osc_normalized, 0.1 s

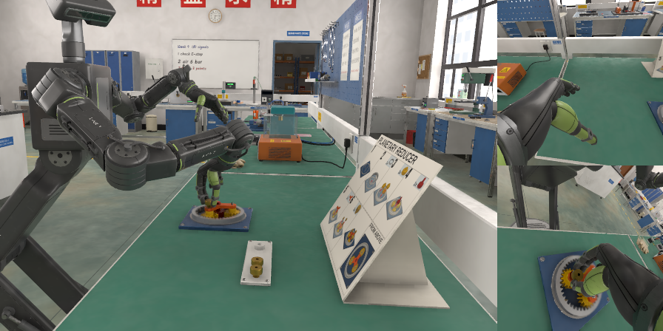R 420 -200 68, 0 1 -100, -58 82 0, 21, tips 15 27 125, 24 63 126, 6 64 125, -10 40 66, -21 39 59. L 438 273 253, 12 -53 -84, -98 -22 -1, 96, tips 15 12 123, 21 -106 124, 4 -106 125, -13 -107 122, -28 -104 102. Base. Camera 399 -1332 399, 11 97 -20, 99 -11 2

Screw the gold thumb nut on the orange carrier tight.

[-0.003, 0.001, 0.000, 0.001, 0.000, -0.315, 0.91, 0.004, 0.032, -0.013, 0.000, -0.010, -0.006, -0.006, -0.016, -0.008, 0.000, 0.000, -0.012, -0.002, -0.001, -0.017, -0.002, -0.002, 0.001, 0.000, 0.000, 0.000, -1.00, 0.000, 0.000, 0.000, 0.000, 0.000, 0.000, 0.000, 0.000, 0.000, 0.000, 0.000, 0.000, 0.000, 0.000, 0.000, 0.000, 0.000, 0.000]
